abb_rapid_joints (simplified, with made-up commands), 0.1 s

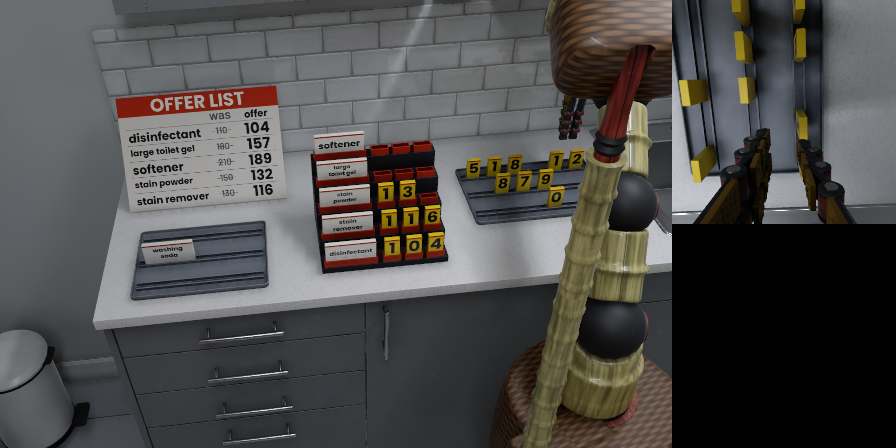R joints 35 29 14 60 1 76 -105, 614 -407 159, 1 1 -100, 94 -35 0, 26. Torso joints 150. Base. Camera -540 814 1142, 70 -33 -63, -45 -89 -3
MoveAbsJ [35.2,29.4,14.4,60.0,0.7,76.0,-104.8], v10, fine, tool0;
g_MoveTo 26.1;
Set_torso [150.0];
Set_base [0.0,0.0,0.0];

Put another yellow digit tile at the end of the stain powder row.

MoveAbsJ [37.6,34.4,13.5,55.8,0.4,75.7,-107.2], v300, fine, tool0;
